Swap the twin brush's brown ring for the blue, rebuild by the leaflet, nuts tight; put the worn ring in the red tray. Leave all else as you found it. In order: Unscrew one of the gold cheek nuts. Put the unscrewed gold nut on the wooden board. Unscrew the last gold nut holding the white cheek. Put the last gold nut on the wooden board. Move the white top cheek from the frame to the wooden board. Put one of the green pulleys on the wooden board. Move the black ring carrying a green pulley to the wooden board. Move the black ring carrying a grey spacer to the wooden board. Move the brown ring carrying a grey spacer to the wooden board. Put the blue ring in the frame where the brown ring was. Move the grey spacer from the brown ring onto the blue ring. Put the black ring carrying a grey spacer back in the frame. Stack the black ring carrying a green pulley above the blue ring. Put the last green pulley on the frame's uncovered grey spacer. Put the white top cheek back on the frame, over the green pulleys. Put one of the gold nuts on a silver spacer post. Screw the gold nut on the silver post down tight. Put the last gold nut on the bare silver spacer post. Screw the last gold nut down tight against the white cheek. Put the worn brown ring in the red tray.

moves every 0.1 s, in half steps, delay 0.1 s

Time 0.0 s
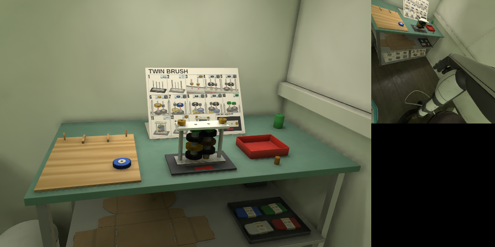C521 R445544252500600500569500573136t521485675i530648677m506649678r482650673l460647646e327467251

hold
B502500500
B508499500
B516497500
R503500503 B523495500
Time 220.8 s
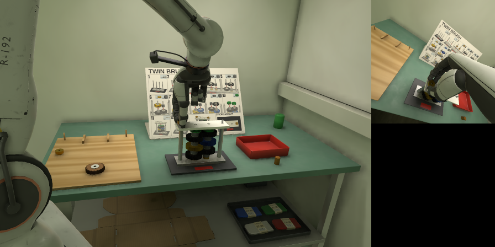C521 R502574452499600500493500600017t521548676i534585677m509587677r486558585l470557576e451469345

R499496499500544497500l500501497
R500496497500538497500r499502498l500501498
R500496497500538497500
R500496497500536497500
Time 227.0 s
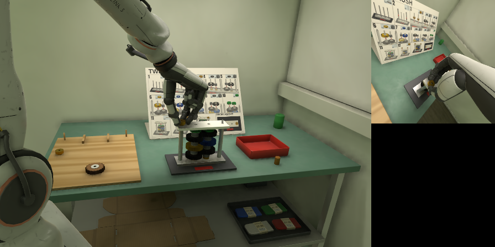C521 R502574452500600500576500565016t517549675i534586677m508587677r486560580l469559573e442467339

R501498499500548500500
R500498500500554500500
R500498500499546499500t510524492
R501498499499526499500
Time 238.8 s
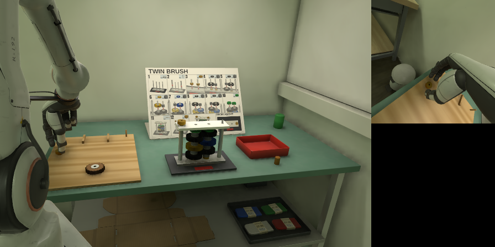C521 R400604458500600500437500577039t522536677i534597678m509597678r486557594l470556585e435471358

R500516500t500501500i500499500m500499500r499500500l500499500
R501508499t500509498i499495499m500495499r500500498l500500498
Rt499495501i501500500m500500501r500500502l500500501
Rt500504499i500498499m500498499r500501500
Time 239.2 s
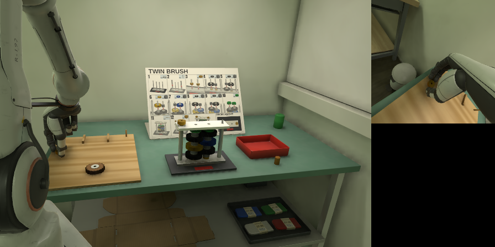C521 R400608459500600500437500577027t522545675i533593677m509593677r486557592l470556583e435473362

Rt500494501i501501501m500501501r500500502
Rt500499501m500499501r500500501
Rt500504501i500495501m500493501
R500500497t500509500i500489500m500489500
Rt500503499i499498499m500498499r500500499
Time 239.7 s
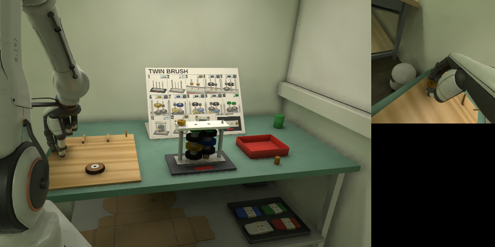C521 R400608459500600500437500577024t522544676i534590678m509589678r486557594l469556584e435473362

Rt500507498i499497499m500498498r500500496l501500497
Rt501511496i499497498m500497497l501501496
Rt501510497r500500496
Rt501507498i500496499m500496499r500500496l501501496
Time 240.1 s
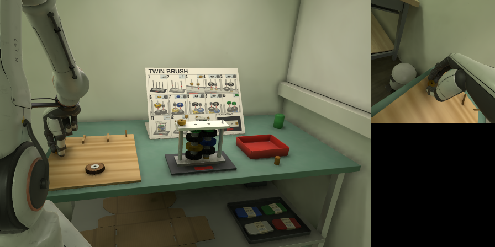C521 R400608458500600500437500577019t522548675i534588678m509588677r486557590l470556581e435473362

R500494500t500505499r500500496
R504486499i499497499r500501496l501501497
R521462499t500506499r500501496l500501497
R542440499
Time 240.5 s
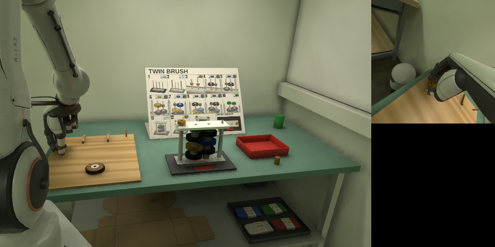C521 R400606458500600500437500577019t522547676i534587677m509587677r486557586l470557577e435472361

R569436498500498500500t501508498r500501496l500501497
R589444499t501509497i500496499m500496498l500501497
R602452501500496500500t501510497i499495499m500495498r499501497
R605458501t501511497r499502498l500501498
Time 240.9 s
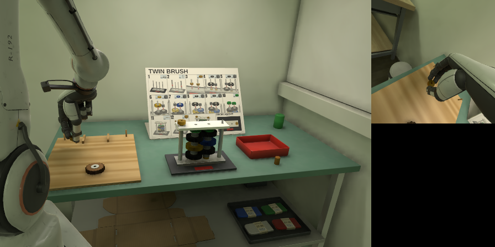C521 R416593459500600501436499577018t522548676i534588677m509587677r486558581l469559573e439470352

R605460501497496500500
R606462499r500502499
R606462499497498497500
R606462499497496497500
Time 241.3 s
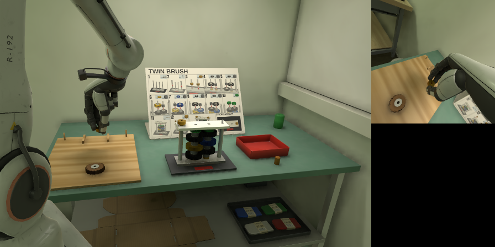C521 R439585459499600501434498575018t522548676i533588678m509587677r486560580l469560572e443469350

R603464499
R606466499499498499500
R606466499499496499500
R606466499
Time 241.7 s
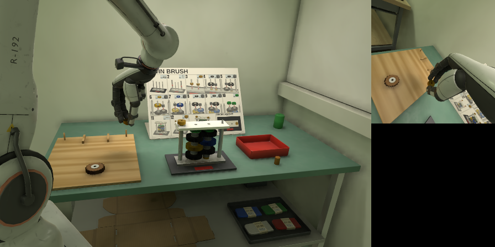C521 R461577459499600501432498573018t522548676i533588678m509587677r486560580l469560572e448470352

R605466501497498497500
R606466499499496499500
R606470499499496499500
R608470498499496499500
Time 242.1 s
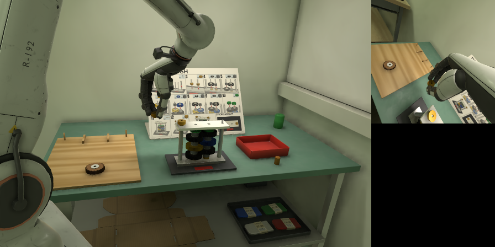C521 R484570460499600501430499571018t522548676i533588678m509587677r486560580l469560572e456473357

R608472498
R609474499499498499500
R609478499499496499500t500510497i499494498r499501499
R606482499
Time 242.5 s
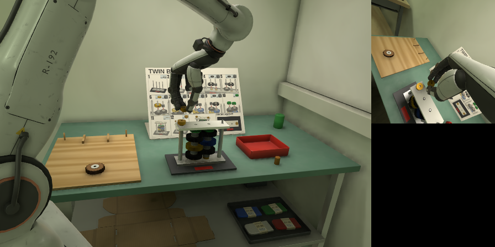C521 R508564460499600500428499570018t522548676i533588678m509587677r486560580l469560572e467478363

R606490499499498499500
R605498498500496497500
R589520499
R562536499
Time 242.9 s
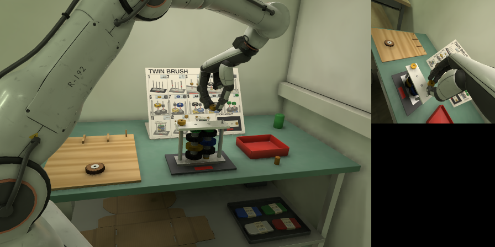C521 R531563460499600500426499568018t521548676i533587677m509587677r485561579l469560572e481489370

R528532501
R509518497
R499504499
Rt500508498i500496499
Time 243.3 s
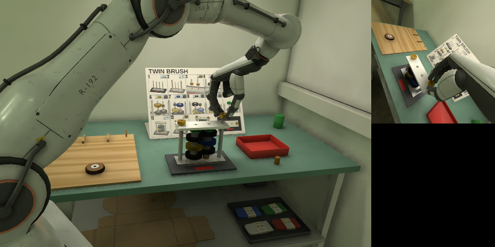C521 R537569460500600500426500568018t521548676i533587677m509587677r485561579l469560572e487495373

Rt500506499i500497500m499496499
hold
hold
Rt500508498i499496499m500495499
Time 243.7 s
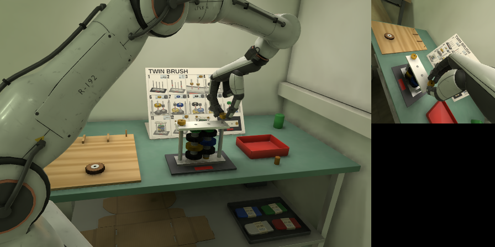C521 R537569460500600500426500568019t521547676i534587678m508587678r485561579l469560572e487494373

hold
R497498497
hold
hold
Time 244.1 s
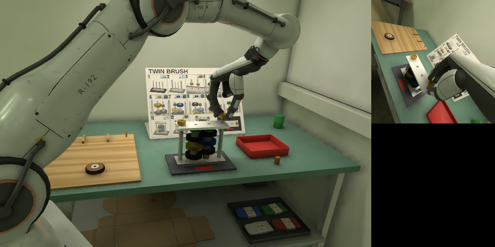C521 R536569460500600500426500568018t521547676i534587678m508587678r485561579l469560572e487494373

hold
Rt500509498i500495499m500495498
R499502499
R501504499t500510497i499495498
R500506497t501510497
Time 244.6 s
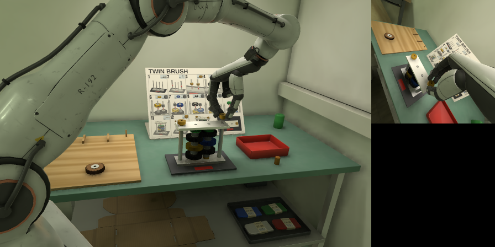C521 R536570460500600500426500568018t521547676i534587678m509587678r485561579l469560572e487494373

R500506497
R499508499
R499508499
R499506499
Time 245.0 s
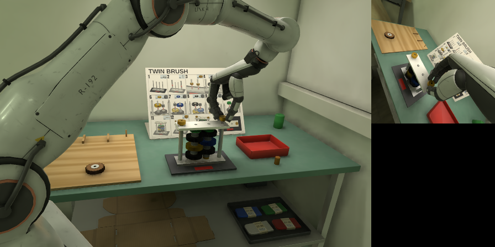C521 R536572460500600500426500568018t521548676i534587678m509587678r485561579l469560572e487495373

R499506499
R500506497
R499498499m500494498
Rt501511497
hold
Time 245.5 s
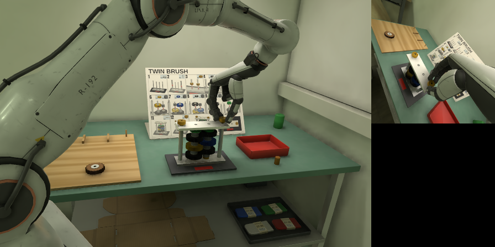C521 R536573460500600500426500568018t521547676i534587677m509587678r485561579l469560572e487495373

R500498497
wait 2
R500498497500526500500
R499498496500554500500
R497498497500566500500t501513497i499494499m500493497
R497498497501566499500t501512497
